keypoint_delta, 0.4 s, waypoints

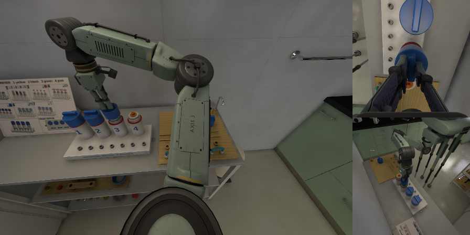R -295 311 395, 0 100 1, -19 0 98, 13. Base. Head -5 45. Camera 548, 0 71 71, 100 0 0

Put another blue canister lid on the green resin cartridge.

R501525500497500513501500487 B500500500
